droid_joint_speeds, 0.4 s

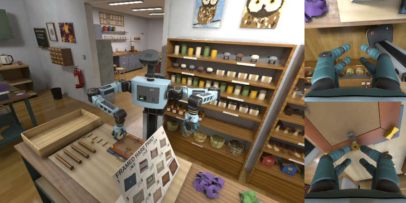R joints 85 36 -100 109 -94 90 -69, 389 -131 71, -12 -16 -98, 80 -60 0, 22, tips 19 -19 131, 19 19 131, -19 19 131, -19 -19 131. L joints 67 101 -56 132 -79 96 -76, 320 372 212, 0 0 -100, -32 -95 0, 21, tips 18 19 131, 19 -19 131, -19 -19 131, -19 19 131. Torso joints 723. Base. Camera 1159 336 787, -87 -25 -42, -29 96 4

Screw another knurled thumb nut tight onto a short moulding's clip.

[0.14, 0.05, -0.17, 0.25, -0.39, -0.19, -1.96, 0.80, 0.000, 0.000, 0.000, 0.000, 0.000, 0.000, 0.000, 0.000, 0.000, 0.000, 0.000, 0.000, 0.00, 0.00, 0.01, 0.00, 0.01, 0.01, 0.00, 0.81, 0.000, 0.000, 0.000, 0.000, 0.000, 0.000, 0.000, 0.000, 0.000, 0.000, 0.000, 0.000, -0.003, 0.000, 0.000, 0.000]
